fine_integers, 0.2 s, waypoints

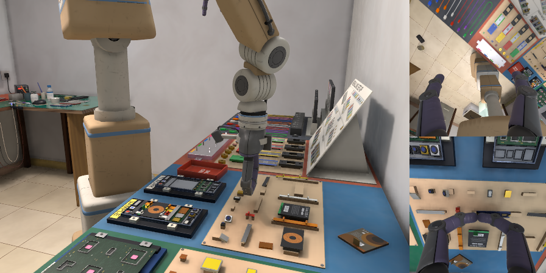R 200 -489 842, 0 0 -100, 69 72 0, 0, tips 0 -8 130, 0 7 131. L 397 99 1287, 0 0 -100, 0 -100 0, 126, tips 0 75 146, 0 -74 147. Base. Camera -168 -1044 1145, 41 88 -26, 91 -42 0
20022,-48886,84240,11717,29148,-52,0,0,-805,13024,0,703,13096,39685,9924,128685,-31395,3,37,12610,0,7455,14602,0,-7401,14657,0,0,0

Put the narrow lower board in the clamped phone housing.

16954,-45070,84388,11730,29166,-23,29,0,-335,12712,0,-139,12583,39653,9952,128696,-31409,2,15,12610,0,7455,14602,0,-7402,14657,12,-1,3
